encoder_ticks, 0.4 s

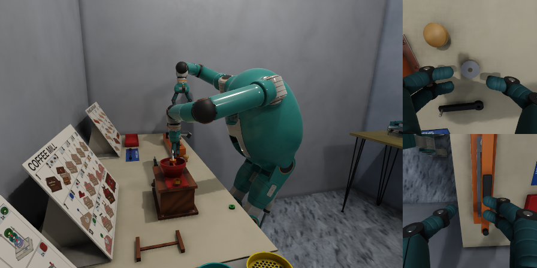R joints 93 101 -56 135 110 -90 59, 343 -293 255, 1 0 -100, 100 1 1, 38, tips 0 -28 145, 12 27 146, -12 27 146. L joints 92 35 -78 98 -102 80 158, 437 -3 41, -2 -5 -100, 27 96 -6, 42, tips 0 30 129, 12 -29 130, -12 -29 131. Torso joints 428. Base. Camera 633 1115 442, -28 -93 -24, -96 28 2
3109,3195,1415,3584,3294,1024,2718,38,0,-28,145,12,27,146,-12,27,146,3100,2445,1163,3165,886,2956,3842,42,0,30,129,12,-29,130,-12,-29,131,428,0,0,2048

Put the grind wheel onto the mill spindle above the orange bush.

3109,3194,1415,3584,3294,1024,2718,38,0,-28,145,12,26,146,-12,27,146,3079,2427,1149,3133,863,2936,3828,42,0,30,129,12,-29,130,-12,-28,130,428,0,0,2048
